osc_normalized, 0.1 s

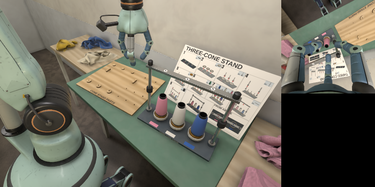R 224 -132 1142, 1 0 -100, 90 43 1, 40, tips 0 -28 147, 24 14 146, -24 14 147. Base. Camera -157 -409 1397, 62 42 -66, 55 -84 -1

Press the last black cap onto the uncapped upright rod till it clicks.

[-0.062, 0.006, 0.010, 0.000, 0.000, 0.000, 0.44, 0.000, 0.000, 0.000, 0.000, 0.000, 0.000, 0.000, 0.000, 0.000, 0.000, 0.000, 0.000]
